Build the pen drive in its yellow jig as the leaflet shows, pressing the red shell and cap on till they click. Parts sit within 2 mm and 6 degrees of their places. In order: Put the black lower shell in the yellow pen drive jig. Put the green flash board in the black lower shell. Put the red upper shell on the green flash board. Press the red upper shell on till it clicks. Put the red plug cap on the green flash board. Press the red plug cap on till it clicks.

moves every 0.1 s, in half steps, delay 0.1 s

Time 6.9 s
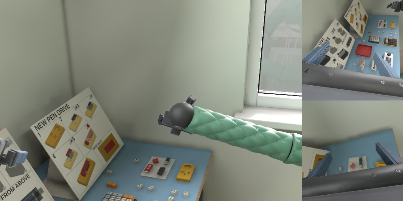C521 R520643548497559581595527483110e642634473 L426575391491550586593535489110e502614265

R501540444469508488500e467506508
R501532446473506488500e470508506
R503526452477506489500e470506506
R505520458481504489500e474504504
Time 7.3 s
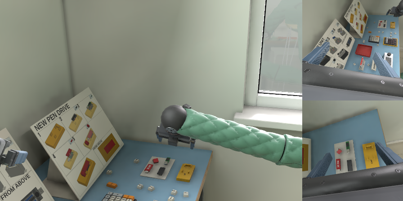C521 R520653536508576565595513473110e637635474 L426575391491550586593535489110e502614265

R504514464485502491500e478504505
R504510470486502493500e480504505
R503506476488502495500e482504503
R501502484e484502503
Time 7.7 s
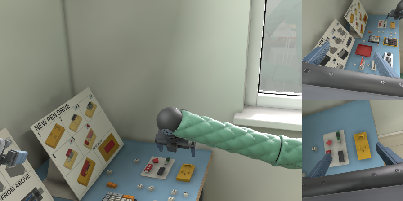C521 R521657528515582555595503469110e635636475 L426575391491550586593535489110e502614265

R500500492498500498500
R502498496
hold
hold
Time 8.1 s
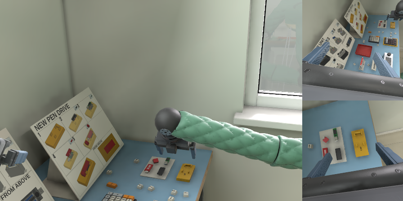C521 R521658526517584552595500469110e634636475 L426575391491550586593535489110e502614265

hold
hold
R502494498
R502492496
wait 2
R486514505500500500460
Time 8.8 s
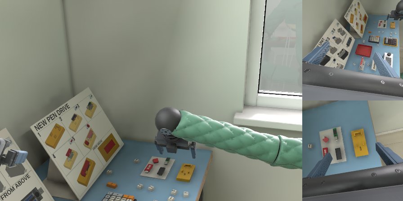C521 R521658526517584552595500469110e634636475 L426575391491550586593535489110e502614265

R469534514500502500460
R451550521500502500460
R442556522500500502460
R451550519500500502465
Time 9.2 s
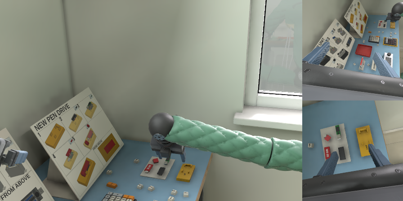C521 R513667530518584552595500468058e624637476 L426575391491550586593535489110e502614265

R463538514e452508499
R480518507e466506498
R496502500e482502499
hold
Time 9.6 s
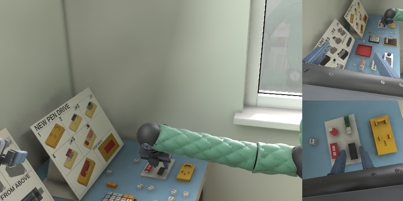C521 R506674533518584552595500468034e619638476 L426575391491550586593535489110e502614265

hold
R504510504
R503522510
R503520508
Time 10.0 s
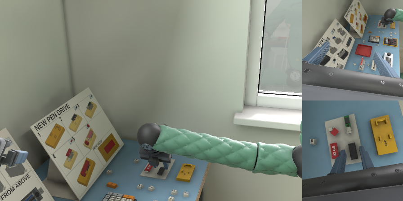C521 R506676534517584552595500468034e619638476 L426574391491550586593535489110e502614265

R504514504
R504504502500498500500
hold
R502496498500500500500
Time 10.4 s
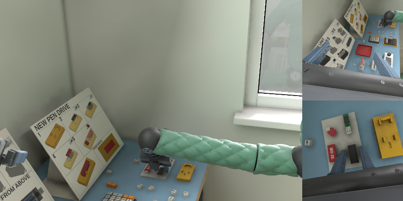C521 R506679535517584552595500469034e620638476 L426575391491550586593535489110e502614265

R502498496500500500478
hold
hold
hold
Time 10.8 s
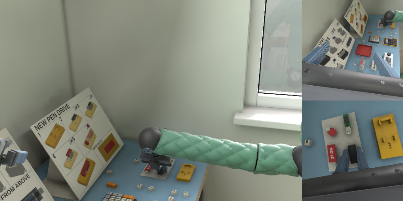C521 R506679535517584552595500469019e620638476 L426575391491550586593535489110e502614265

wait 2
R502486498
R506474498
R532472502
R562476504
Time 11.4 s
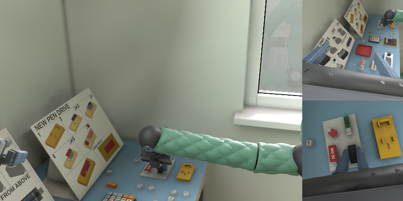C521 R507677535517584552595500469019e620638477 L426575391491550586593535489110e502614265

R586484505500502500500e567490492
R594492506e571488486
R582504505e563488490
R558510504e542492495
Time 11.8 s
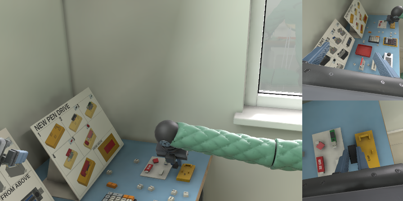C521 R523674536517584551595500468019e636635475 L426574391491550586593535489110e502614265

R528508502e516496497
R510502501e498500500
hold
hold
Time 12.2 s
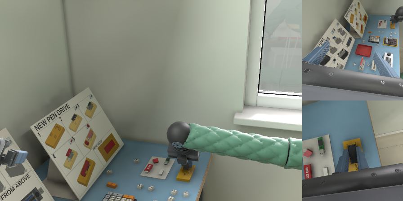C521 R531676537517584551595500468019e643633474 L426574391491550586593535489110e502614265

hold
R502500496
R502506496
R502508498
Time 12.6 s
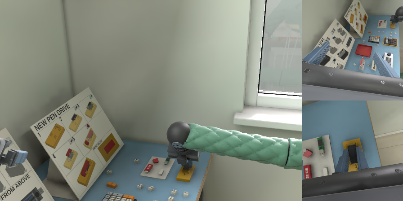C521 R531676537517584551595500468019e643634474 L426574391491550586593535489110e502614265

R502508500
R502508498
R502496498
hold
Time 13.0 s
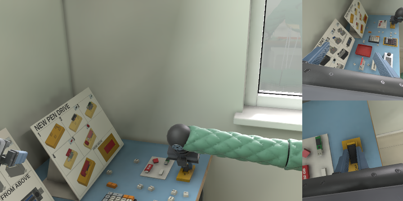C521 R531678537517584551595500468019e643634474 L426575391491550586593535489110e502614265

hold
hold
hold
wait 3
R500498496
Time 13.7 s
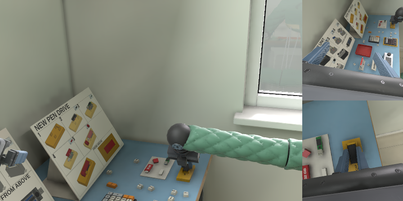C521 R531677537517584551595500468019e643634474 L426575391491550586593535489110e502614265

R500502496
R502504498
R502504500
R502502500502500500510
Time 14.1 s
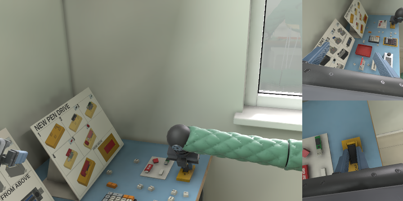C521 R531678537517584551595500468019e643634474 L426575391491550586593535489110e502614265

hold
hold
hold
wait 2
R500488498
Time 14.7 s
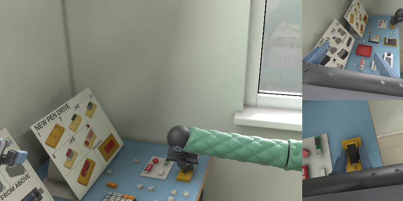C521 R531679537518584552595500468029e643634474 L426575391491550586593535489110e502614265

R498478500500500500496
R478472507502500500500
R455472515506500498500
R432480524508500497500
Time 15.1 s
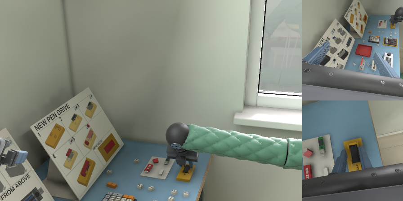C521 R529676538518583552595500468025e641634475 L426574391491550586593535489110e502614265

R424492529508500497500e412510527
R430496526508500498500e419508519
R451496517506498498500e441504514
R473494508504498500500e463502510
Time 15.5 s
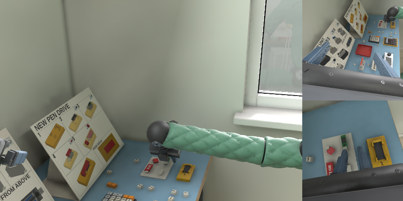C521 R514674544520580557595500468025e625635481 L425575391491550586593535489110e502614265

Re482500505
hold
R502496498
R500500500
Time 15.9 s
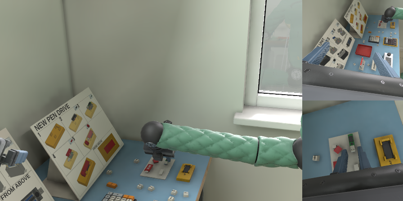C521 R510673545519579559595500469025e622635482 L426574391491550586593535489110e502614265

R502510506
R505522510
R505522510
R504512506
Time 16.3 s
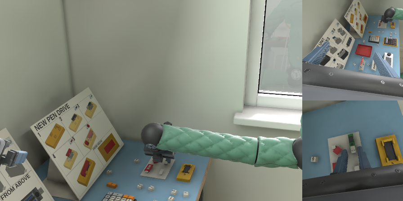C521 R510677547519579559595500469025e622635482 L426575391491550586593535489110e502614265

R504504502
hold
hold
R500496498500500500481
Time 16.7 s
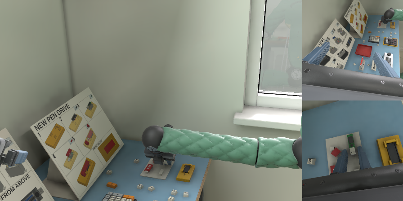C521 R511679548519579559595500469025e622635482 L426574391491550586593535489110e502614265

hold
hold
hold
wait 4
R502486498
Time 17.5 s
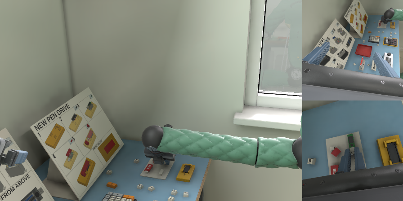C521 R510679548519579559595500469011e622635482 L426574391491550586593535489110e502614265

R506476494
R524472475
R543474453
R560484434e552506465
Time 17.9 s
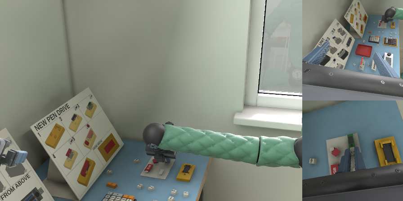C521 R512675546519579558595500469011e625634482 L426575391491550586593535489110e502614265

R569494426500502500500
R560504438
R543510457
R522508475
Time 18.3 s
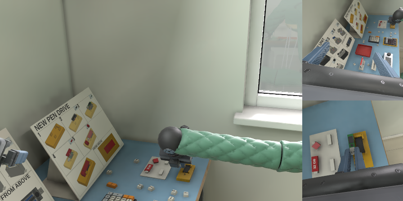C521 R525674532519579559595501468011e639635474 L426574391491550586593535489110e502614265

hold
hold
hold
R502498498
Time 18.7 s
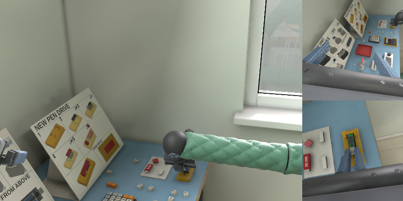C521 R528675529520579558595500468011e641635473 L426575391491550586593535489110e502614265

R502502498500498500500
R502504498500496500500
R502506498
R502508498
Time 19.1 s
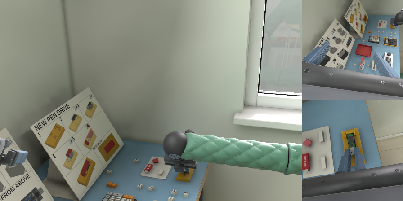C521 R528676529519579558595500469011e642634473 L426574391491550586593535489110e502614265

hold
R502502500502500500510
hold
R502496498
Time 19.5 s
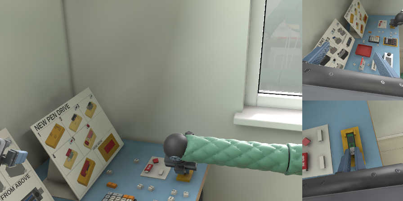C521 R528678529519579559595500470011e642634473 L426575391491550586593535489110e502614265

hold
hold
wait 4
R502490498
R496484500500500500512
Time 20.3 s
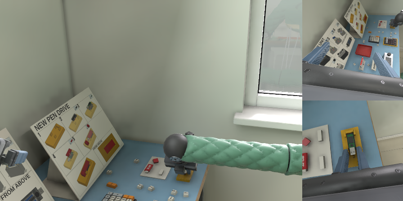C521 R528678529519578559595500470021e642634473 L426574391491550586593535489110e502614265

R474476506498500502500
R447474515494502502500
R425484521494502502500
R410494526494502502500
